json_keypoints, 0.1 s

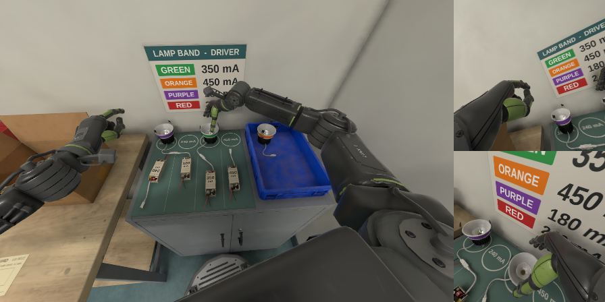R 647 -136 1021, 2 41 -91, 100 -2 2, 96, tips 15 -10 124, 21 103 125, 4 103 126, -12 104 122, -28 103 103. L 549 160 1127, 63 -32 -71, -75 0 -67, 0, tips 33 -78 95, 29 -110 122, 5 -40 64, -10 -38 59, -22 -37 54. Base. Head -20 48. Camera 98 -26 1443, 63 -22 -75, -34 -94 0
{"right": {"points": [644.1, -185.3, 1129.8, 588.9, -134.7, 1019.5, 704.9, -136.9, 1021.5], "thumb": [15.1, -9.8, 123.7], "index": [21.0, 103.5, 125.0], "middle": [3.7, 103.1, 125.5], "ring": [-12.3, 103.8, 121.5], "little": [-27.8, 102.8, 103.1]}, "left": {"points": [473.2, 198.7, 1212.0, 541.5, 160.2, 1120.7, 556.5, 160.3, 1134.0], "thumb": [32.5, -78.0, 94.7], "index": [28.7, -109.6, 121.5], "middle": [5.4, -39.9, 63.8], "ring": [-10.2, -37.6, 59.0], "little": [-22.1, -37.4, 54.3]}, "base": [0.0, 0.0, 0.000], "head": [-0.342, 0.841]}

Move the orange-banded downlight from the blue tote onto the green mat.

{"right": {"points": [643.5, -190.6, 1157.7, 588.1, -140.2, 1047.4, 704.1, -142.2, 1049.3], "thumb": [15.1, -9.9, 124.2], "index": [21.1, 103.8, 125.2], "middle": [3.8, 103.3, 125.5], "ring": [-12.3, 104.0, 121.5], "little": [-27.8, 102.5, 103.7]}, "left": {"points": [473.3, 198.7, 1211.9, 541.7, 160.3, 1120.5, 556.6, 160.3, 1133.9], "thumb": [33.0, -78.0, 95.4], "index": [28.5, -109.4, 121.5], "little": [-21.9, -37.4, 54.1]}}
